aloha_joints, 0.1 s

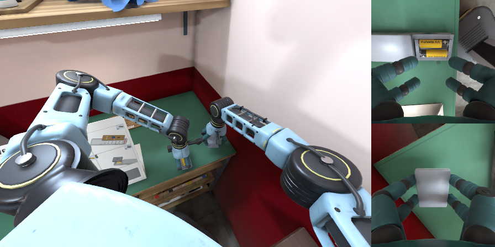R joints 79 -19 -106 39 92 -74 -60, 493 115 61, 0 0 -100, -49 87 0, 43, tips 19 -30 131, 19 29 130, -19 29 131, -19 -30 130. L joints 83 60 -114 128 -112 68 -61, 337 200 48, 0 -1 -100, -69 -72 1, 39, tips 19 28 112, 19 -27 112, -19 -27 112, -19 28 112. Torso joints 732. Base. Head 31 50. Camera 119 42 627, 54 33 -77, 52 -85 0
[1.454, 1.048, -1.995, 2.232, -1.957, 1.194, -1.065, 0.35, 0.019, 0.028, 0.112, 0.019, -0.027, 0.112, -0.019, -0.027, 0.112, -0.019, 0.028, 0.112, 1.377, -0.327, -1.844, 0.686, 1.610, -1.293, -1.053, 0.38, 0.019, -0.030, 0.131, 0.019, 0.029, 0.130, -0.019, 0.029, 0.131, -0.019, -0.030, 0.130, 0.732, 0.000, 0.000, 0.000, 0.548, 0.881]

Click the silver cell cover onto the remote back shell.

[1.454, 1.057, -1.998, 2.239, -1.962, 1.192, -1.067, 0.35, 0.019, 0.028, 0.112, 0.019, -0.028, 0.112, -0.019, -0.028, 0.112, -0.019, 0.027, 0.111, 1.379, -0.329, -1.845, 0.691, 1.608, -1.294, -1.045, 0.25, 0.018, -0.002, 0.122, 0.018, -0.014, 0.106, -0.020, -0.014, 0.109, -0.020, 0.015, 0.105, 0.732, -0.004, 0.002, 0.017, 0.547, 0.880]
